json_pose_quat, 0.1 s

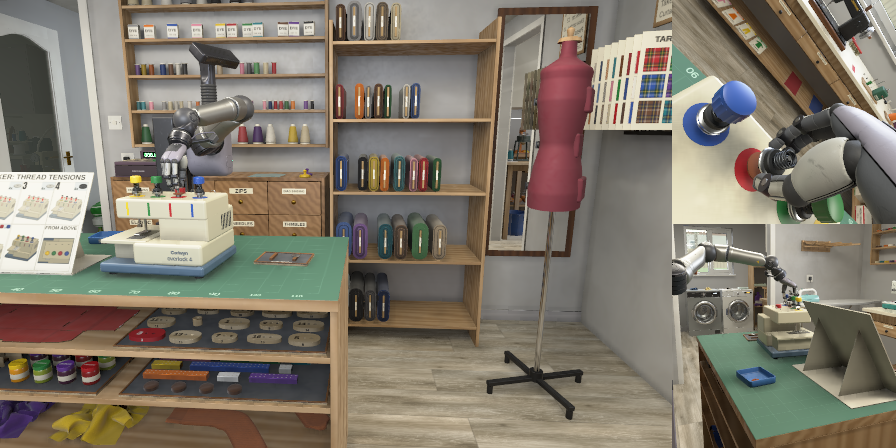R 197 -695 239, 0 0 -100, -8 -100 0, 23, tips 13 21 105, 20 57 106, 5 56 106, -9 34 53. Base. Camera 722 -1871 388, -7 98 -21, 100 8 0
{"arm": {"position": [0.197, -0.695, 0.239], "rotation": [0.001, 0.999, -0.038, -0.001], "gripper": 0.023, "thumb": [0.013, 0.021, 0.105], "index": [0.020, 0.057, 0.106], "middle": [0.005, 0.056, 0.106], "ring": [-0.009, 0.034, 0.053]}, "base": [0.000, 0.000, 0.000]}

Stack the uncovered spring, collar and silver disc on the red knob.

{"arm": {"position": [0.196, -0.695, 0.246], "gripper": 0.020, "thumb": [0.013, 0.023, 0.105], "index": [0.020, 0.055, 0.105], "middle": [0.005, 0.055, 0.105], "ring": [-0.009, 0.034, 0.054]}}
